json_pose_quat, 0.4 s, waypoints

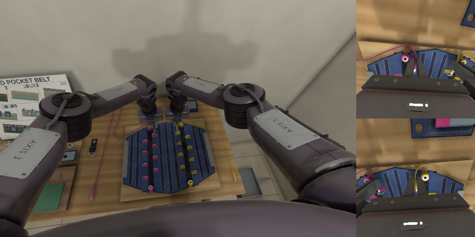R 581 -52 886, -1 4 -100, 1 -100 -4, 8. L 580 64 888, 0 -4 -100, 1 -100 4, 8. Base. Camera 130 -8 1590, 56 -7 -82, -12 -99 0
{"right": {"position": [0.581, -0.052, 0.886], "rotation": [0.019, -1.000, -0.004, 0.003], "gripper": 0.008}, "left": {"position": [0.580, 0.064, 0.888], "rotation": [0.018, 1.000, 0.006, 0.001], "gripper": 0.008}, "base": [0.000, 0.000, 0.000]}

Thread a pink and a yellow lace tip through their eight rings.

{"right": {"position": [0.567, -0.052, 0.873], "rotation": [0.019, -1.000, -0.004, -0.001], "gripper": 0.000}, "left": {"position": [0.567, 0.064, 0.874], "rotation": [0.017, 1.000, 0.006, 0.001], "gripper": 0.000}}
